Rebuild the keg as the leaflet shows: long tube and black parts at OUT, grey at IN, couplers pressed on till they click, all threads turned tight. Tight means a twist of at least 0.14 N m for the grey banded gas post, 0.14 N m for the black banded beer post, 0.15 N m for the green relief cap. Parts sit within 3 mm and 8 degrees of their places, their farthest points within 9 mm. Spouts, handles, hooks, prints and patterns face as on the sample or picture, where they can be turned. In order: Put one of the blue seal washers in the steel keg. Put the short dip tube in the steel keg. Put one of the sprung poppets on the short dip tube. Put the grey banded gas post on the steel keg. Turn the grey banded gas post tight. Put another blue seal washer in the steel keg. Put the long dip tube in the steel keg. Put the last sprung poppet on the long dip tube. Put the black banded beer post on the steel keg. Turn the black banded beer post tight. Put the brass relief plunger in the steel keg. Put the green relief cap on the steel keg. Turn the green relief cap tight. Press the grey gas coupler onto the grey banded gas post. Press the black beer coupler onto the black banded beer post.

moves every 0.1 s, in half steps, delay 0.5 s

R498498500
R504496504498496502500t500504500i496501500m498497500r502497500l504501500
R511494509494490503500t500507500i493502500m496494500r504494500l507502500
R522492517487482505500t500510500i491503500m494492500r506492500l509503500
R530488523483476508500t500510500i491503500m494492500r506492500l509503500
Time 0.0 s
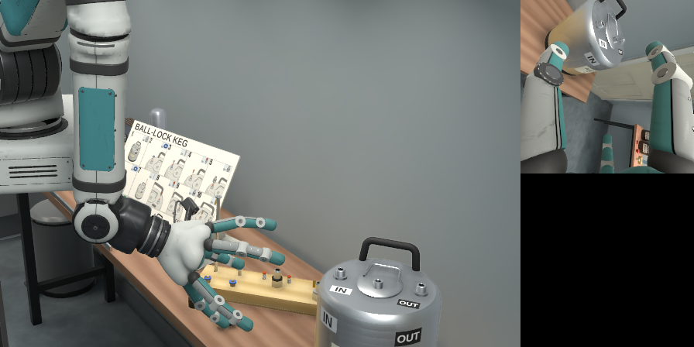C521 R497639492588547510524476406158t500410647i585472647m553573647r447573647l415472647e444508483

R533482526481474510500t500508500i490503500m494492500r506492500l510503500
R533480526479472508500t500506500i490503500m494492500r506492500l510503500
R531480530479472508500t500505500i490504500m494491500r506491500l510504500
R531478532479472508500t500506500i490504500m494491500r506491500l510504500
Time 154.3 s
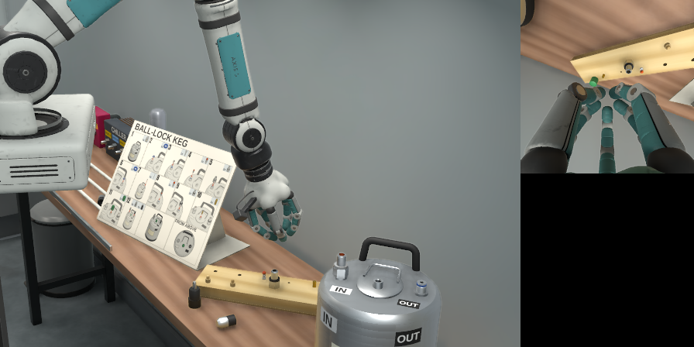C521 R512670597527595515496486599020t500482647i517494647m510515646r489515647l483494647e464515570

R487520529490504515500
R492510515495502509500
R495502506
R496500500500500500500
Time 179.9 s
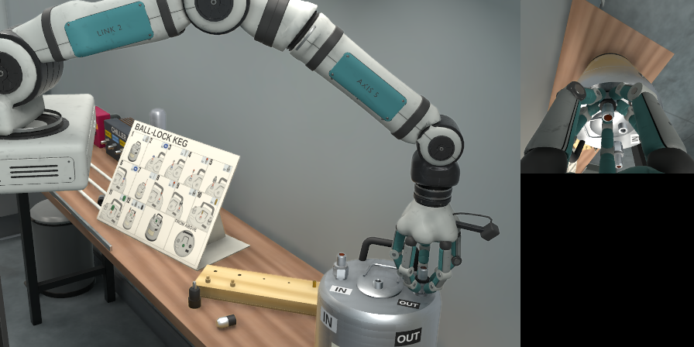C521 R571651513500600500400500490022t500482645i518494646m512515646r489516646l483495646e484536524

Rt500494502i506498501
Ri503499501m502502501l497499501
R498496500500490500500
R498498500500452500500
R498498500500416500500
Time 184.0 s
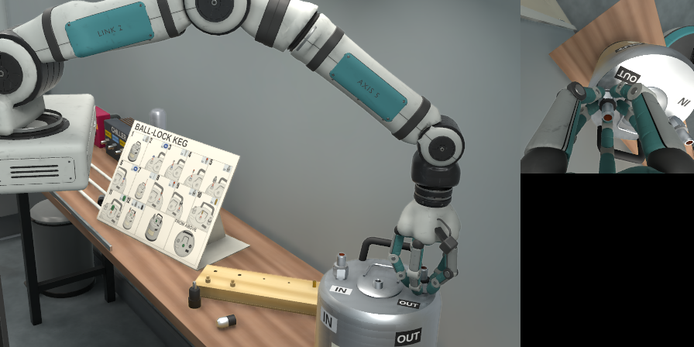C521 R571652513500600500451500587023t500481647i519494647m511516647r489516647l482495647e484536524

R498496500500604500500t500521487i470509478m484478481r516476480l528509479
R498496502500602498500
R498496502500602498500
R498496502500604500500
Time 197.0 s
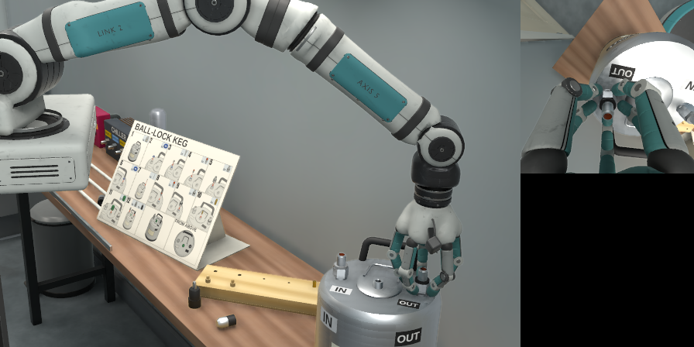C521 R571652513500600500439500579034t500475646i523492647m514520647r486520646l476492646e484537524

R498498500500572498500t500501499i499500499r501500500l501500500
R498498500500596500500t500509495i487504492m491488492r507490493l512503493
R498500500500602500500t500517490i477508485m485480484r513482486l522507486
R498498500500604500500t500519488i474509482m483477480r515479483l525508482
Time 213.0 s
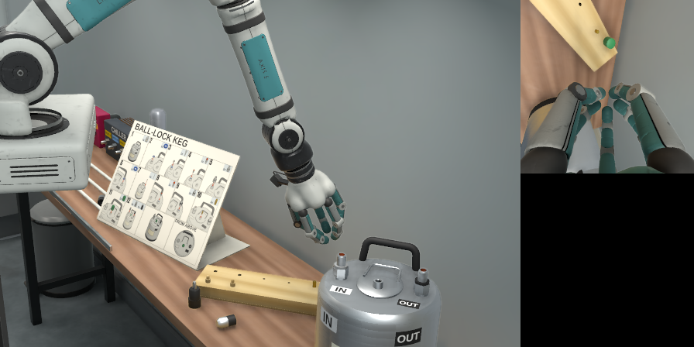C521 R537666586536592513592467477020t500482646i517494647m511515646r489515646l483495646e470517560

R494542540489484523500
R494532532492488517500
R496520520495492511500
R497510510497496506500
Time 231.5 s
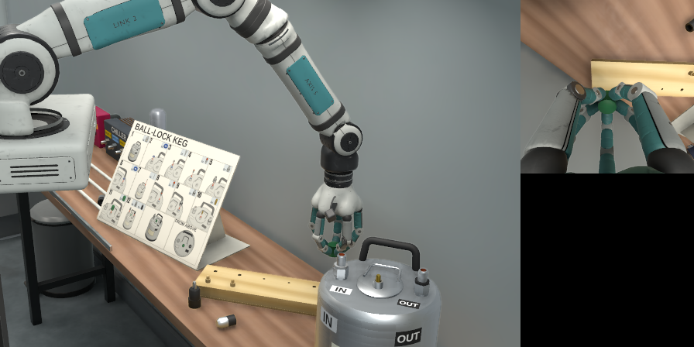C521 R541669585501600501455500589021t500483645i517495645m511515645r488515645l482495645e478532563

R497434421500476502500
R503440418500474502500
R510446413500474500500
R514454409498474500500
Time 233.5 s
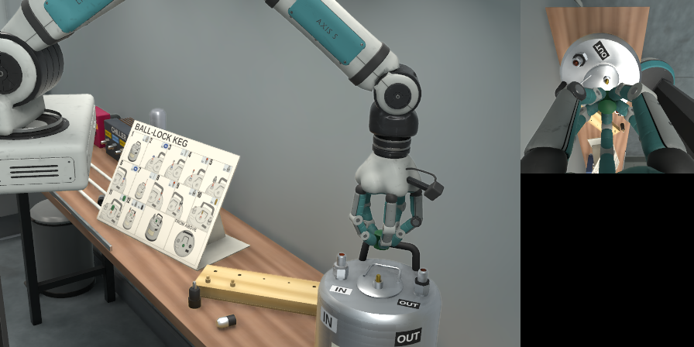C521 R553632515500600500406500534021t500483645i516495645m511515645r488515645l482495645e470511525

hold
R498520500
R500540500
R500548500
R498548500
R496542500
R498534500
R498526500
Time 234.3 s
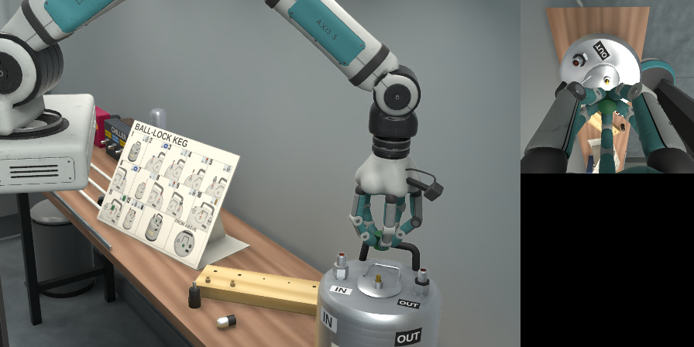C521 R553635515500600500406500534021t500483645i516495645m511515645r488515645l483495645e471513525

R498518500
R498514498
R498510498
R498504500r518479482
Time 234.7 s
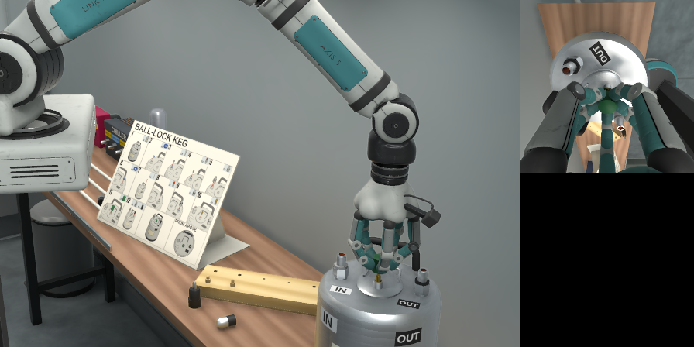C521 R553645515500600500406500534021t500483645i516495645m511515645r488515645l483495645e475518525

hold
hold
R498502500500544500500
R498502500500588500500
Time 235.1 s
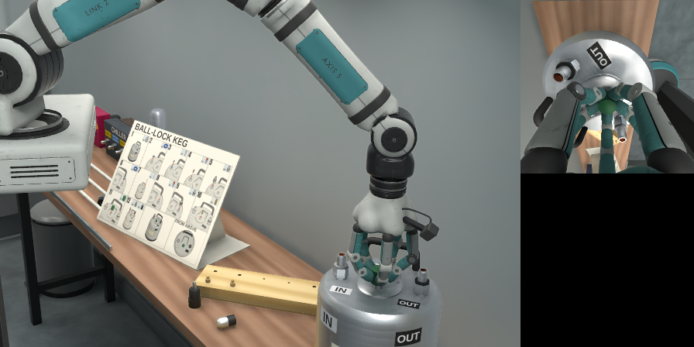C521 R553650515500600500406500534021t500483645i516495645m511515645r488515645l483495645e476520525

R498502500500602500500
R498502500500604500500
R500502500500604500500
R500502500500604500500
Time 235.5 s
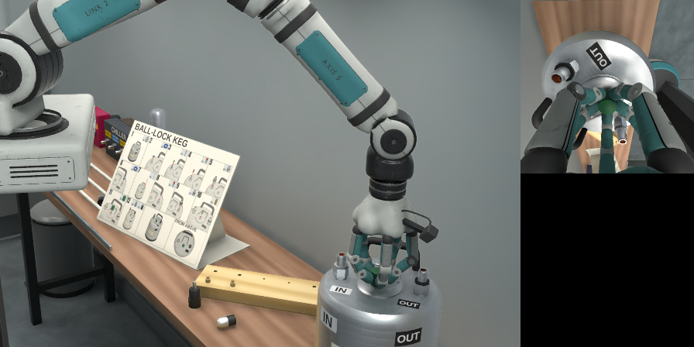C521 R553650515500600500411500546021t500483645i517495645m511515645r489515645l483495645e476520525

R500502500500606500500m481480483r517479482
R500502500500606500500
R500502500500604500500
R500502500500604500500
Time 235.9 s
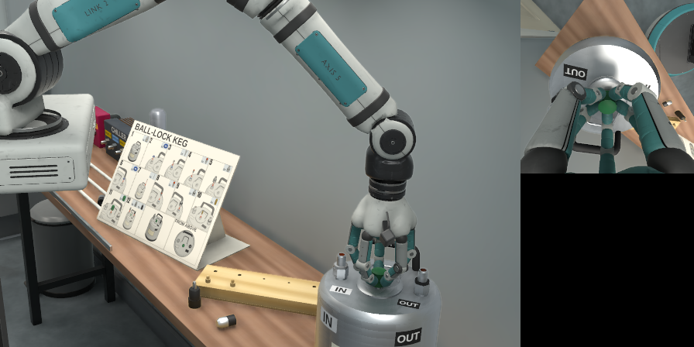C521 R553650515500600500479500598020t500483645i517495645m511515645r489515645l483495645e476520525

R500502500500606500500
R500502498500606500500
R500502498500604500500
R500502498500604500500
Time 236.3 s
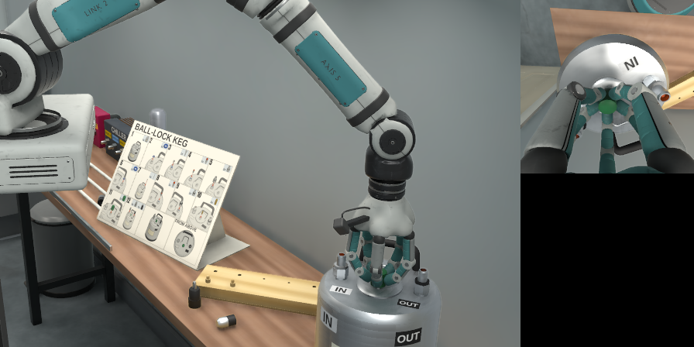C521 R553650515500600500556500583020t500483645i517495645m511515645r489515645l483495645e476520525

R500502498500604500500
R500502498500606500500
R500502498500606498500
R500502498500604498500
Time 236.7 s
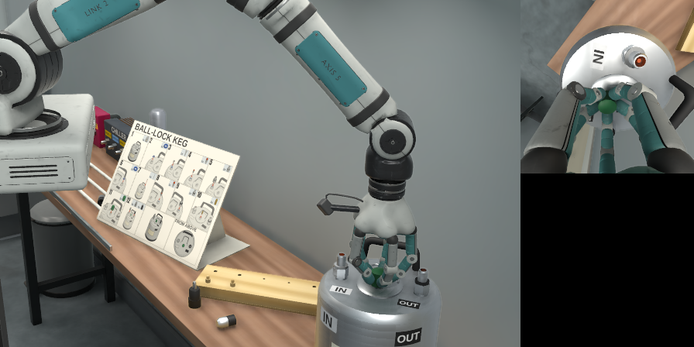C521 R552650515500600500596500528020t500482645i517494645m511515645r489515645l483495645e476520525

R500502498500604500500
R500502498500606500500
R500502498500606500500
R500502496500604500500
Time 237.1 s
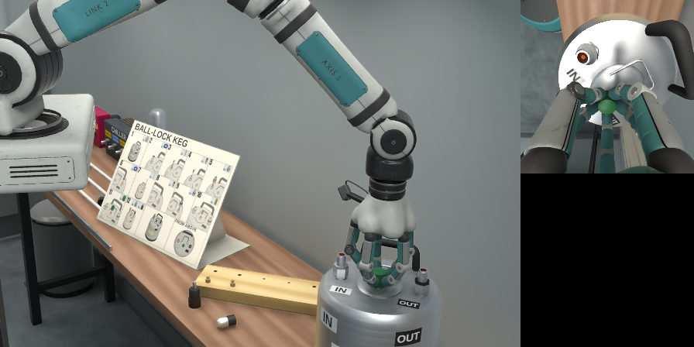C521 R553650515500600500587500450020t500482645i517494645m511515645r489515645l483495645e476520525

R500502496500604500500
R498502498500606500500
R498502498498606500500t499519488i479508486r517479482l526505482
R498502498498604500500
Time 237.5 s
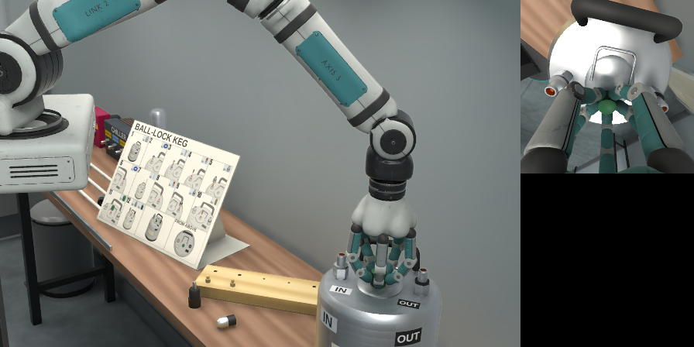C521 R553650515500600500515500401020t500482645i516494645m511515645r489515645l483495645e476521525

R498502498500604498500
R498502498500604498500
R498502498500604500500t499518489i480507487m483481483r516480483l525505484
R498502498500578500500t500509495i490503494m491490493r508490493l513503493
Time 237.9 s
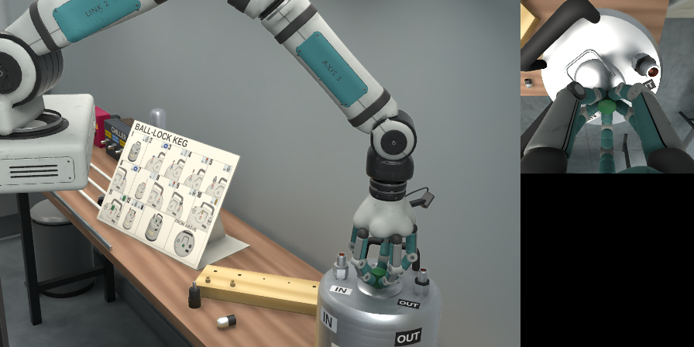C521 R553650515499600500440500420020t500483645i517495645m510515645r489515645l483494645e476521525

Rt500499500i499500500m500499500r501500500l500501500
Ri501500500m501500500r500501500l499500500
hold
Rt500499500i501500500m500500499r500500499
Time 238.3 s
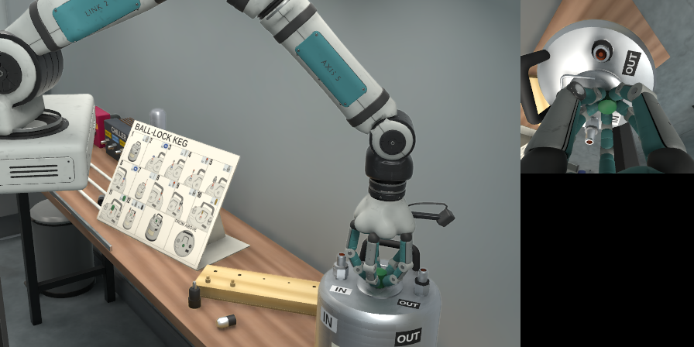C521 R553650515500600500403500477020t500483645i517495645m510515645r488515645l483494645e476520525

Ri501499500m500501500r500500499l499499500
R498500500t500494500i505498500m503504500r497504500l495498500
Rt500493501i508497501m504506501r496506501l493497501
Ri506498501m504505501r496506502
Rr499503501l497499501
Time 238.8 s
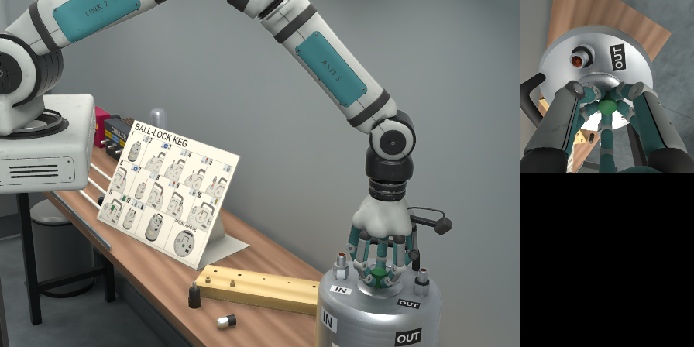C521 R553650515500600500400500491025t500480646i519495645m512517646r487517645l480494646e476520525

R496498500500474500500m501500500
R498498498500430500500t500499500
R498498498500404500500
R498498500500398500500
R498498500500398500500
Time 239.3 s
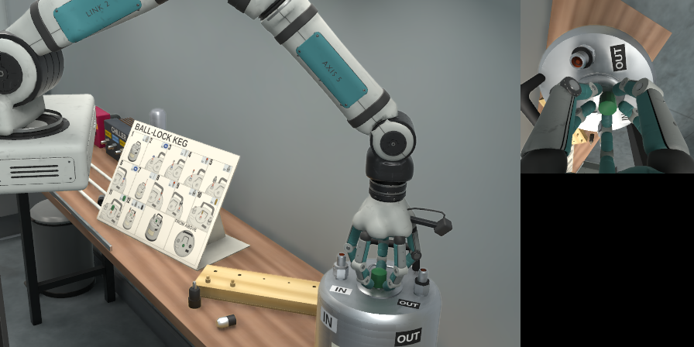C521 R553650515500600500401500488039t500473647i525492646m516523646r483523646l474492647e476520525

R498498500500396500500
R498498500500396500500
R498498500500398500500
R498498500500398500500
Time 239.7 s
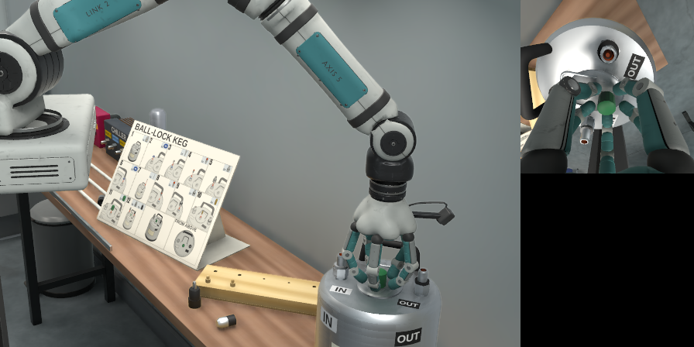C521 R553650515500600500426500433039t500473647i525492646m516522646r484523646l474492647e476521525

R498498500500396500500
R498498500500396500500t500501500i499500500m499499500r501499500l501500500
R498498498500398500500t500502499i498500499m498498499r502498499l504501499
R498498498500398500500t500501500i500500501m500499500r500499500l501500500
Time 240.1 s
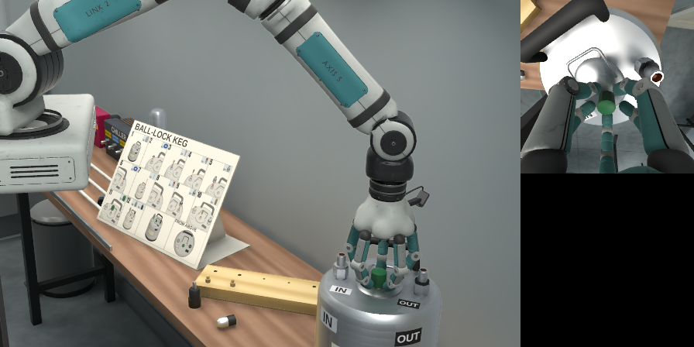C521 R553650515500600500496500400039t500473647i525492646m516522646r484523646l474492647e476521525

R498498500500398500500t500502499i498501499m498498499r501498499l503501499
R498498500500396500500t500507497i491503496m494492496r505492496l509503495
R498498500500396500500t500499500i500499500m500501500r500501500l500501500
R498498500500398500500t500498502i503499502m502502502r499502502l497499502
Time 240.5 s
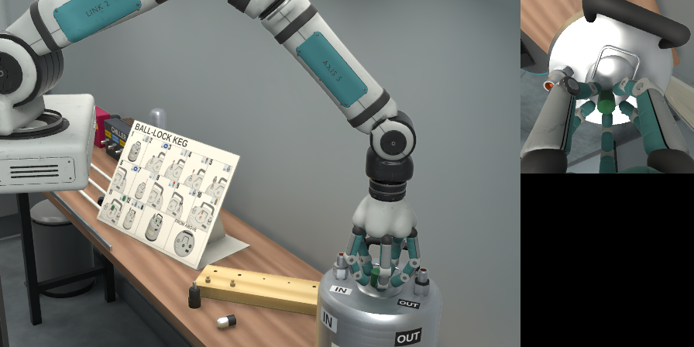C521 R553650515500600500569500427037t500473646i525492646m515521646r484522646l475492647e476520525

R498498500500398500500l495498503
R498498500500396500500t500499501l497499501
R498498498500396500500
R496498498500398500500
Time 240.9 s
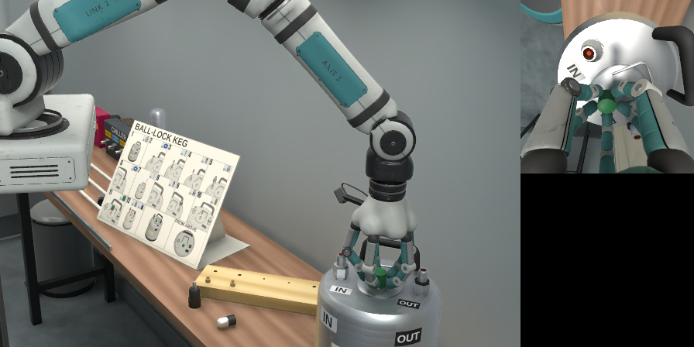C521 R553650515500600500600500498027t500478645i521494644m512517644r487518644l480493644e476520525

R496498500500398500500
R498498500500396500500
R498498500500396500500
R498498500500398500500
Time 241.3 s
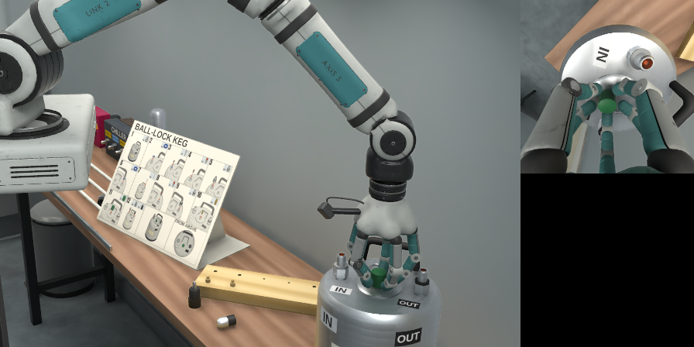C521 R553650515500600500571500570036t500474647i525492647m515521647r485521647l475492647e476520525

R498498500500398500500
R498498500500398500500
R498498500500412498500t500503500i497501500m498497500r502497500l503501500
R498498500500452498500t500505500i495502500m496496500r503495500l505501500
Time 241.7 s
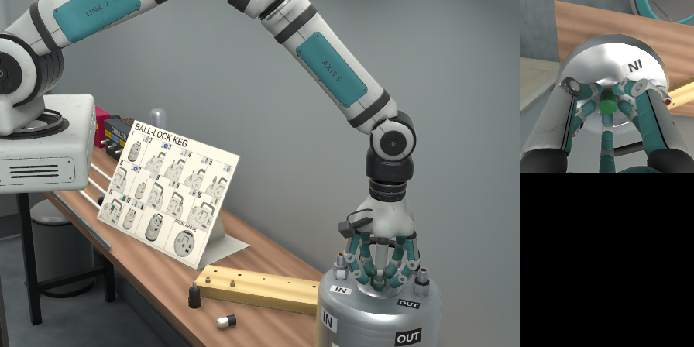C521 R553650515500600500500500600036t500474647i525492647m515521647r485521647l475492647e476521525

R498498500500486500500t500505500i495502500m496495500r503495500
Rt500505500i494502500m497496500r503495500l505502500
R498498500500516500500t500502499i496501498m498497498r502497498l503501499
R498498498500558500500t500507496i490503494m493491494r507491494l510503495
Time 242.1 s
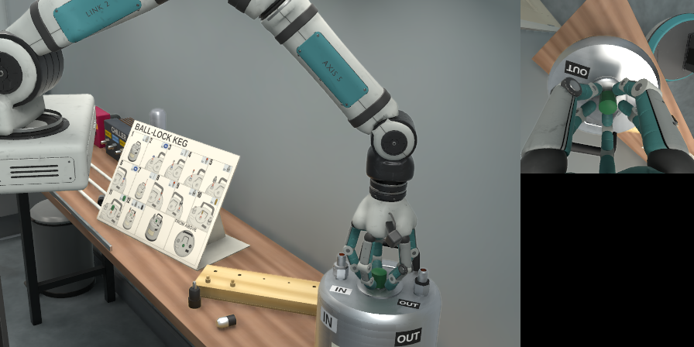C521 R553650515500600500432500573035t500475647i524492647m515520647r485521647l475492647e476520525

R498498498500592500500t500510494i486505491m491488491r509488491l513504492
R500496498500602500500t500511494i485505491m490486490r510487490l514505491
R500496500500602500500t500516491i478507486m485481485r514481485l521507486
R498496500498604500500t500518489i475509483m483478482r516478483l524507484
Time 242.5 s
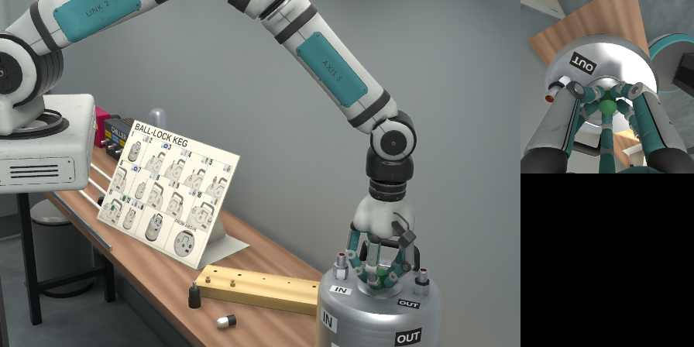C521 R553650515500600500431500572025t500480647i519494647m512516647r488516647l481494647e476520525

R498494500498604500500i474509482m482478482
R500494500500604498500
R500494498500604498500r516480483l523508484
R500494498500604500500m483479482
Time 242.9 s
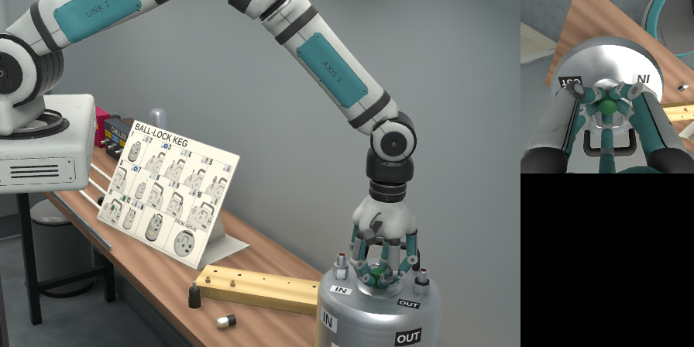C521 R553651515499600500498500600021t500482645i518494646m512515646r489515645l483495645e476521525

R500494498500604500500
R500494500500604500500
R500494500500602500500
R500494498498602498500
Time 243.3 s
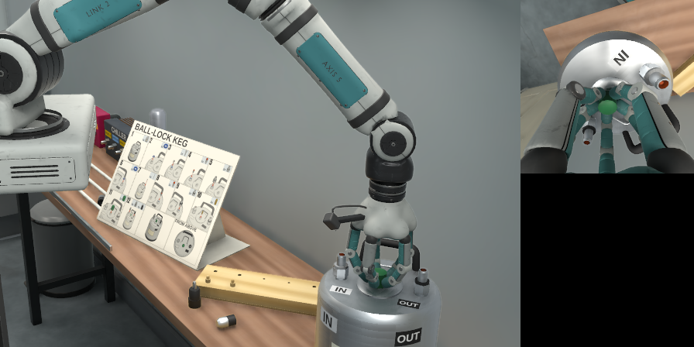C521 R553651515500600500570500571020t500482645i518494645m511514646r489514645l484494645e476521525

R500494498498604498500
R500494498500604500500
R500494498500604500500
R500494498500604500500
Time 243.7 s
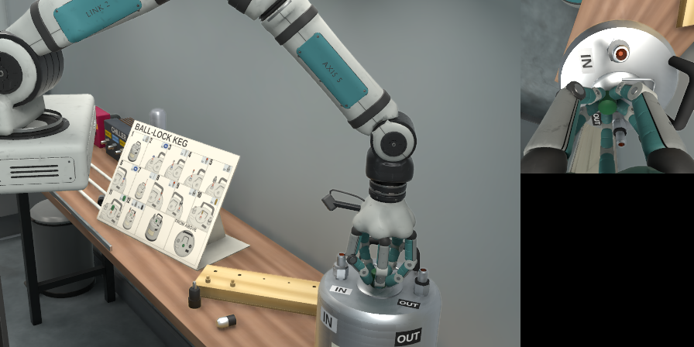C521 R553651515499600500599501490020t500482645i518494645m512514646r489514645l484494645e477521525

R500494498500604498500
R500494498498604498500
R500494498500604500500
R500494498500602500500
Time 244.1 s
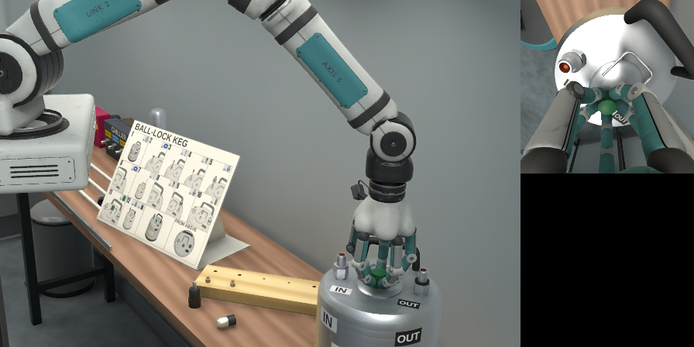C521 R553651515499600500562500421020t500482645i518494645m511514646r489514645l483494645e477521525

R500494498500602500500r517481484
R500494498500604500500
R500494498500604500500
R500494498498604500500
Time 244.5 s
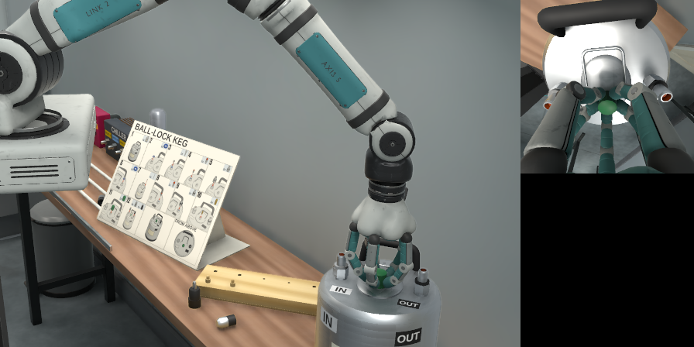C521 R553651515500600500497500400020t500482645i517495645m511514646r489514645l483494645e476521525

R500494498498604500500
R500494498500596500500t500514492i480506488m486484488r514485488l518506489
R498494498500558498500t500505498i493502497m495494497r505494497l506502497
Rt500499500i500499500m500499500r499500500l500499500
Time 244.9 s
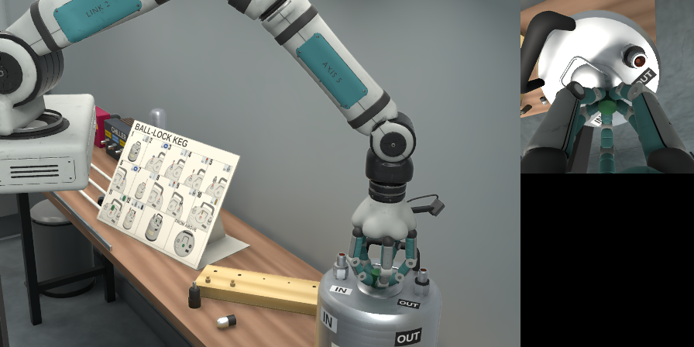C521 R553651515500600500420500440020t500482645i517495645m511514646r489514645l483494645e477521525

Rm500500499l500499500
Rt500499499i501500499m500500499r500500499l500500499
Rm500500499r500500499l500500499
Rt500498499i503500499m502502499r499502499l498499499
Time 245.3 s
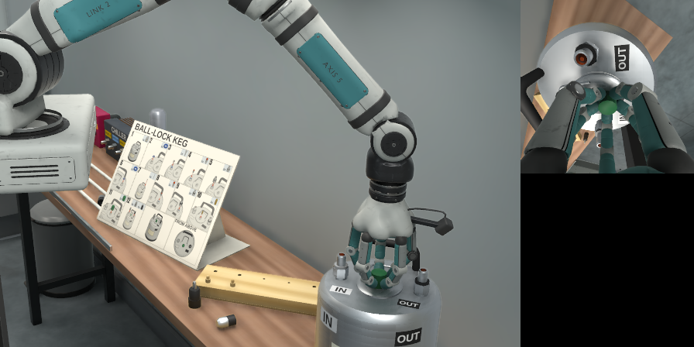C521 R553651515500600500400500490021t500482645i518495646m511515646r488515646l483494645e476521525

Rt500495501i505498501m504505500r497505500l495498500
Rt500494501i506498501r497506500l494498501
R498498500500492500500m502504501r498504501
R498500500500456500500
R498500500500418500500
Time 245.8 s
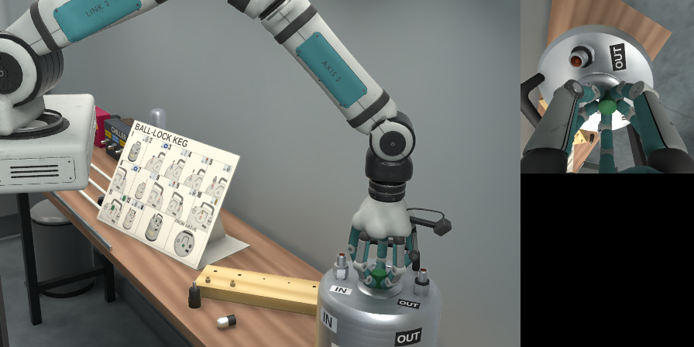C521 R553650515500600500400500491026t500479645i520494645m513517646r486517646l480493645e476520525

R498498500500400500500t500499500
R498498500500398500500
R498498498500398500500
R498498498500396500500
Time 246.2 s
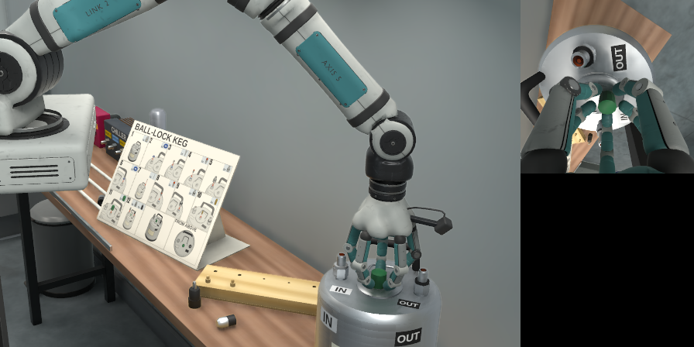C521 R553650515500600500403500476038t500474646i525492646m516521646r484522646l475492646e476520525

R496498500500396500500
R496498500500398500500
R498498500500398500500
R498498500500396500500
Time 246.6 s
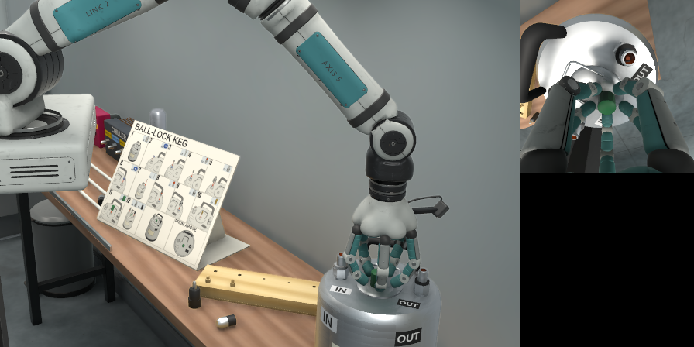C521 R553650515500600500447500415039t500473646i526492646m516522646r484522647l474491646e476521525

R498498500500396500500m500499500r501499500
R498496500500398500500t500504498i493502497m496494497r505494497l506502497
R498496500500398500500t500501500i499500500m499499500r501499500l501500500
R498498500500396500500t500505499i493502497m495494497r505493497l507502498
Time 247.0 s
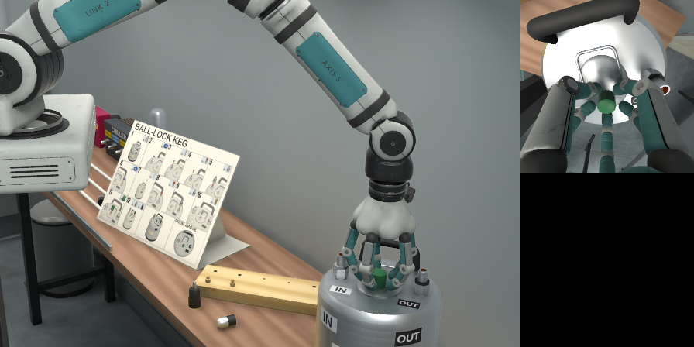C521 R553650515500600500524500403039t500473646i526492646m516522646r484522647l474491646e476520525

R498498498500396500500t500510496i486504493m491488493r509488493l514505494
R498498498500398500500t500499501i503499501m502503501r498502501l498500501
R498498500500398500500i506498503m505506503r495506503l494498503
R498498500500398500500t500494503i507498504m506507504r494508504l492498504
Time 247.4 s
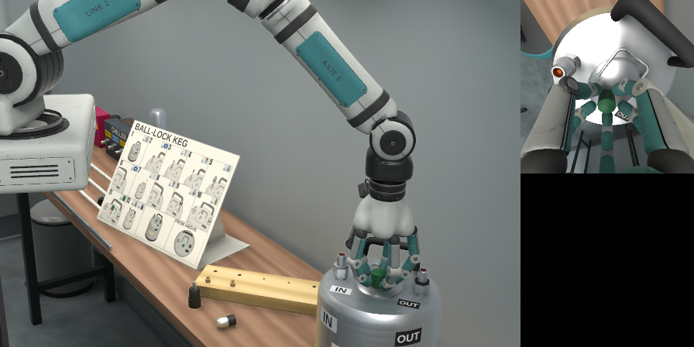C521 R553650515500600500586500449032t500475645i522493645m514519645r486519645l477492645e476520525

R498498500500396500500t500497501i503499502m503503502r497504502l496499502
R498498500500396500500t500499500m500501500r500501500l499500500
R498498500500398500500
R498498500500398500500
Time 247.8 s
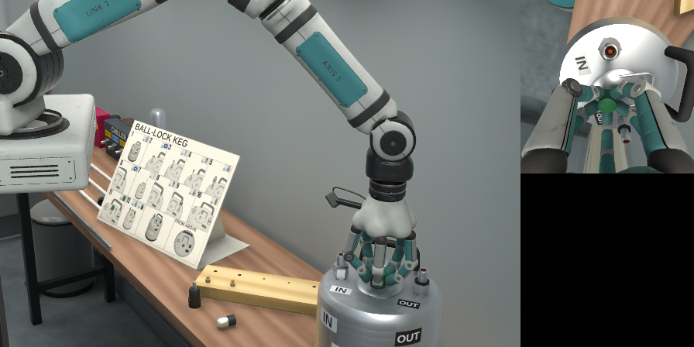C521 R553650515500600500594500535033t500475646i524493646m514520646r486519646l477492646e476520525

R498498498500396500500i499500499
R498498498500396500500
R498498500500398498500
R498498500500398498500
